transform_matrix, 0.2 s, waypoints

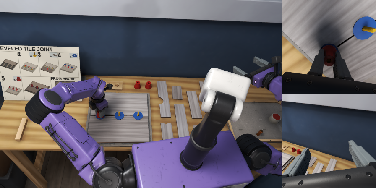R 416 -375 393, 94 16 -29, 22 -95 21, 94. L 499 262 51, 0 0 -100, -84 -54 0, 26. Base. Camera -183 236 1048, 60 -16 -78, -19 -98 6
right matrix: 0.244 0.225 0.943 0.416 0.261 -0.952 0.160 -0.375 0.934 0.207 -0.291 0.393; gripper: 0.094
left matrix: 0.537 -0.843 0.003 0.499 -0.843 -0.537 0.000 0.262 0.002 -0.002 -1.000 0.051; gripper: 0.026
base: 0.000 0.000 0.000

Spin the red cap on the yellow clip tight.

right matrix: 0.244 0.225 0.943 0.416 0.261 -0.952 0.159 -0.375 0.934 0.207 -0.291 0.393
left matrix: 0.549 -0.836 0.003 0.499 -0.836 -0.549 0.000 0.262 0.002 -0.002 -1.000 0.051; gripper: 0.042
